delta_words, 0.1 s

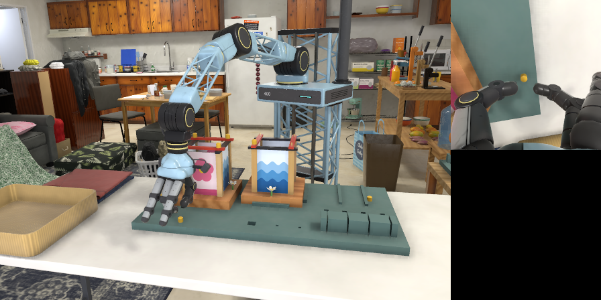R -152 475 1038, -3 100 -6, -43 -7 -90, 28, tips 0 -27 158, 30 125 157, 0 24 160, -30 123 159. Base. Camera 542, -1 27 96, 100 3 0

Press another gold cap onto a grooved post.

R right 1 down 15 away 1 tipaway 0 close 1t500500500i500501500m500500500r500503497 B500500500
